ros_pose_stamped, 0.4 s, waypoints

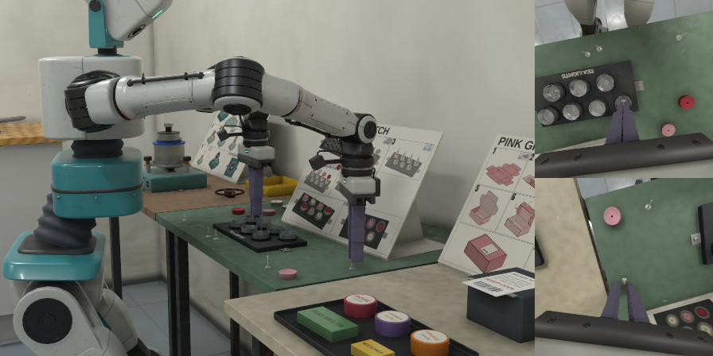R 561 -279 830, 0 0 -100, 8 100 0, 15. L 416 109 843, 0 0 -100, -26 97 0, 0. Base. Camera 146 -1644 1242, 17 97 -18, 99 -17 -1
right_pose: {position: {x: 0.5613, y: -0.2793, z: 0.8298}, orientation: {x: 0.042, y: 0.999, z: -0.001, w: 0.001}}
right_gripper: {position: 0.0155}
left_pose: {position: {x: 0.4157, y: 0.1090, z: 0.8433}, orientation: {x: 0.132, y: -0.991, z: 0.000, w: 0.001}}
left_gripper: {position: 0.0003}
base: {forward: 0.0000, left: 0.0000, turn_left: 0.000}

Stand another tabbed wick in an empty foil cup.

right_pose: {position: {x: 0.5612, y: -0.2791, z: 0.8297}, orientation: {x: 0.041, y: 0.999, z: -0.001, w: 0.001}}
right_gripper: {position: 0.0000}
left_pose: {position: {x: 0.4157, y: 0.1090, z: 0.8436}, orientation: {x: 0.132, y: -0.991, z: 0.000, w: 0.000}}
left_gripper: {position: 0.0173}
